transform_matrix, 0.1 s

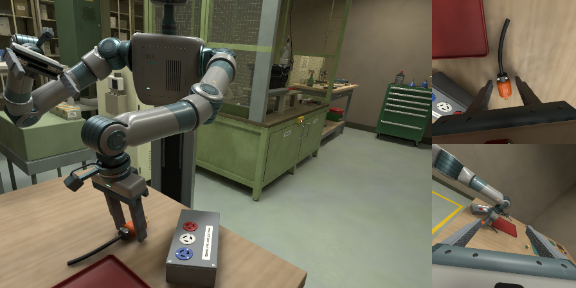R 596 -183 327, 64 70 -31, 75 -51 41, 128. L 745 85 19, -19 9 -98, -46 -89 0, 64. Camera 1282 303 451, -94 -5 -33, -8 99 8
right matrix: -0.130 0.754 0.644 0.596 0.501 -0.510 0.699 -0.183 0.856 0.413 -0.312 0.327; gripper: 0.128
left matrix: 0.868 -0.461 -0.187 0.745 -0.451 -0.888 0.094 0.085 -0.210 0.002 -0.978 0.019; gripper: 0.064

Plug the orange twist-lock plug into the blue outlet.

right matrix: -0.130 0.754 0.644 0.596 0.502 -0.510 0.699 -0.183 0.855 0.414 -0.312 0.327
left matrix: 0.867 -0.461 -0.188 0.745 -0.451 -0.888 0.096 0.085 -0.211 0.002 -0.977 0.018; gripper: 0.024
